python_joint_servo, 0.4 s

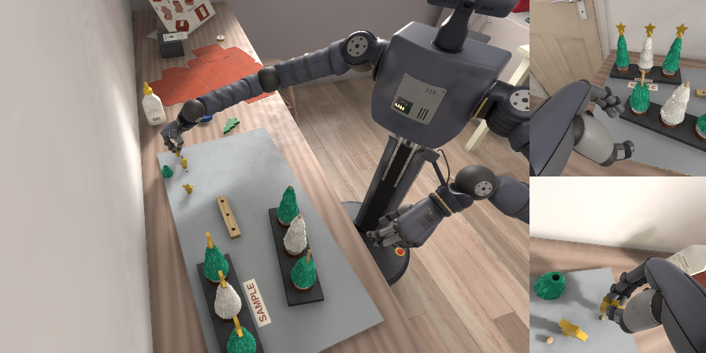R joints 41 54 -29 63 25 -76 66, 573 -629 58, 0 0 -100, 35 -94 0, 3, tips 15 35 124, 23 53 125, 6 53 125, -10 40 63, -21 39 56. L joints 65 59 -61 129 55 -64 85, 503 123 240, 7 -53 -85, -100 -8 -3, 43, tips 15 -18 124, 24 -75 125, 6 -76 125, -9 -40 66, -22 -39 59. Torso joints 764. Base. Camera 986 184 883, -49 -43 -75, -67 74 1
right.servo_j([0.708, 0.935, -0.499, 1.102, 0.430, -1.335, 1.159])
right.gripper.move(0.003)
right.move_thumb(0.015, 0.035, 0.124)
right.move_index(0.023, 0.053, 0.125)
right.move_middle(0.006, 0.053, 0.125)
right.move_ring(-0.010, 0.040, 0.063)
right.move_little(-0.021, 0.039, 0.056)
left.servo_j([1.140, 1.026, -1.071, 2.243, 0.958, -1.116, 1.481])
left.gripper.move(0.043)
left.move_thumb(0.015, -0.018, 0.124)
left.move_index(0.024, -0.075, 0.125)
left.move_middle(0.006, -0.076, 0.125)
left.move_ring(-0.009, -0.040, 0.066)
left.move_little(-0.022, -0.039, 0.059)
torso.move(0.764)
base.move(0.000, 0.000, 0.000)

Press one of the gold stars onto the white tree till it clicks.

right.servo_j([0.759, 0.987, -0.467, 1.290, 0.470, -1.515, 1.116])
right.gripper.move(0.001)
right.move_thumb(0.016, 0.051, 0.119)
right.move_index(0.022, 0.045, 0.122)
right.move_middle(0.006, 0.045, 0.122)
right.move_ring(-0.009, 0.040, 0.059)
right.move_little(-0.021, 0.040, 0.054)
left.servo_j([1.140, 1.026, -1.071, 2.242, 0.959, -1.115, 1.480])
left.move_index(0.023, -0.076, 0.125)
left.move_little(-0.021, -0.039, 0.058)
